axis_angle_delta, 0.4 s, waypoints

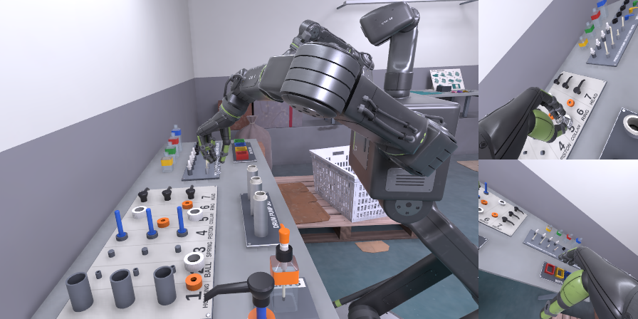R 329 -345 334, 0 0 -100, 100 0 0, 96, tips 15 -12 123, 21 106 124, 4 106 125, -13 107 122, -28 104 102. L 501 89 172, 0 1 -100, -96 27 0, 13, tips 15 -32 125, 25 -58 126, 6 -60 126, -10 -41 61, -21 -40 55. Base. Camera 313 822 413, 16 -94 -31, -99 -15 -4

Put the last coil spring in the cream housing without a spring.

right position: 0.0 0.0 0.0; rotation: -0.68 -0.74 -0.01 0.1
left position: -6.6 -7.1 0.2; rotation: -0.16 0.99 -0.06 0.3; gripper: 0.0; thumb: 0.1 -0.7 -0.2; index: -0.1 0.4 -0.1; middle: 0.0 0.3 -0.1; ring: 0.0 0.0 0.0; little: 0.0 0.0 0.0
base: 0.0 0.0 0.0
